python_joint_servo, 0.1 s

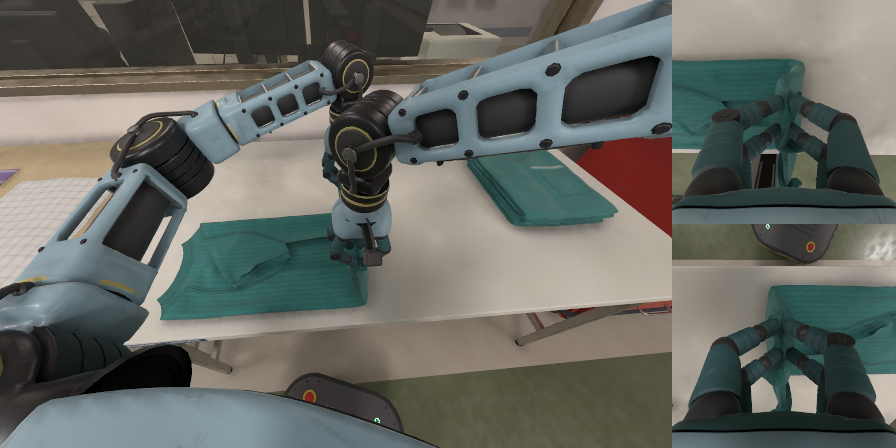R joints 144 2 -120 105 -37 62 143, 345 41 173, 0 0 -100, -35 94 0, 0, tips 18 -10 128, 19 6 127, -19 9 128, -19 -9 128. L joints 92 25 -77 77 -91 104 -18, 537 111 172, 0 0 -100, 34 -94 0, 1, tips 19 10 128, 19 -7 127, -19 -8 128, -19 9 128. Torso joints 565. Base. Head 15 50. Camera 129 19 510, 62 17 -77, 26 -97 0
right.servo_j([2.510, 0.034, -2.095, 1.826, -0.638, 1.085, 2.492])
right.gripper.move(0.000)
right.move_thumb(0.018, -0.010, 0.128)
right.move_index(0.019, 0.006, 0.127)
right.move_middle(-0.019, 0.009, 0.128)
right.move_ring(-0.019, -0.009, 0.128)
left.servo_j([1.614, 0.436, -1.343, 1.343, -1.592, 1.815, -0.312])
left.gripper.move(0.001)
left.move_thumb(0.019, 0.010, 0.128)
left.move_index(0.019, -0.007, 0.127)
left.move_middle(-0.019, -0.008, 0.128)
left.move_ring(-0.019, 0.009, 0.128)
torso.move(0.565)
base.move(0.000, 0.000, 0.000)
head.move(0.262, 0.873)

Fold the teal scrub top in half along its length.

right.servo_j([2.510, 0.032, -2.095, 1.824, -0.638, 1.086, 2.492])
right.move_thumb(0.019, 0.016, 0.112)
right.move_index(0.019, -0.029, 0.098)
right.move_middle(-0.019, -0.029, 0.097)
right.move_ring(-0.019, 0.030, 0.096)
left.servo_j([1.614, 0.437, -1.343, 1.342, -1.591, 1.815, -0.314])
left.gripper.move(0.000)
left.move_thumb(0.019, -0.015, 0.112)
left.move_index(0.019, 0.029, 0.098)
left.move_middle(-0.019, 0.030, 0.097)
left.move_ring(-0.019, -0.029, 0.097)
base.move(-0.019, 0.052, -0.001)
head.move(0.260, 0.872)
